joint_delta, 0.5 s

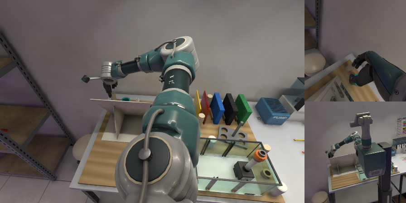R joints 72 99 -98 86 57 -44 72, 372 -686 171, 4 2 -100, 45 -89 0, 26, tips 15 26 124, 24 67 125, 6 68 125, -10 40 66, -22 39 59. Torso joints 772. Base. Head -83 44. Camera 61 -89 717, 9 -71 -70, -99 -12 0

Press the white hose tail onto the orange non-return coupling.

R447529440376613629406501t500500500i500500500m500500500r500500500l500500501 B500500500 E500500
